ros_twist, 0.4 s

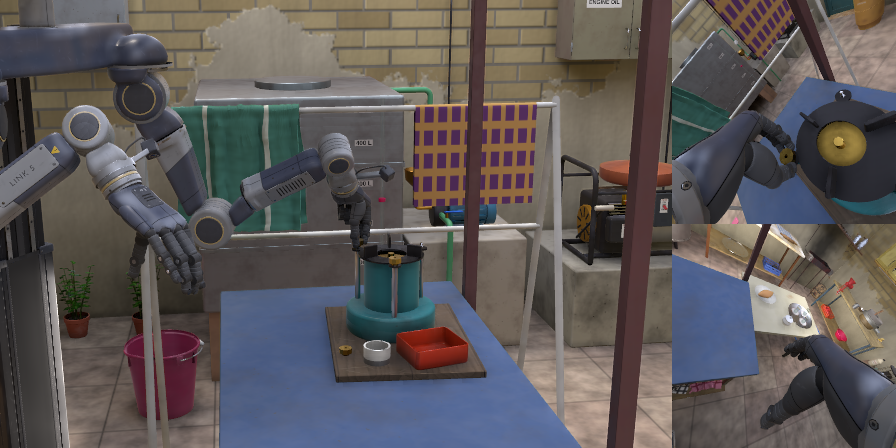R 462 -202 332, 0 0 -100, 100 0 0, 96, tips 15 -12 123, 21 106 124, 4 106 125, -13 107 122, -28 104 102. L 425 500 207, 0 0 -100, 18 -98 0, 17, tips 15 -26 124, 25 -56 126, 7 -59 126, -10 -43 56, -22 -42 51. Base. Camera 1268 -1162 735, -46 85 -26, 88 48 -1

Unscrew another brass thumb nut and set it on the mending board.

right_twist: {linear: {x: 0.000, y: 0.000, z: 0.000}, angular: {x: 0.00, y: 0.00, z: 0.00}}
right_gripper: {position: 0.096}
right_thumb: {thumb_x: 0.000, thumb_y: 0.000, thumb_z: 0.000}
right_index: {index_x: 0.000, index_y: 0.000, index_z: 0.000}
right_middle: {middle_x: 0.000, middle_y: 0.000, middle_z: 0.000}
right_ring: {ring_x: 0.000, ring_y: 0.000, ring_z: 0.000}
right_little: {little_x: 0.000, little_y: 0.000, little_z: 0.000}
left_twist: {linear: {x: 0.000, y: -0.001, z: 0.000}, angular: {x: 0.00, y: 0.00, z: 0.00}}
left_gripper: {position: 0.002}
left_thumb: {thumb_x: 0.000, thumb_y: 0.000, thumb_z: 0.000}
left_index: {index_x: 0.000, index_y: 0.000, index_z: 0.000}
left_middle: {middle_x: 0.000, middle_y: 0.003, middle_z: -0.003}
left_ring: {ring_x: 0.000, ring_y: 0.000, ring_z: 0.000}
left_little: {little_x: 0.000, little_y: 0.000, little_z: 0.000}
cmd_vel: {linear: {x: 0.000, y: 0.000}, angular: {z: 0.000}}
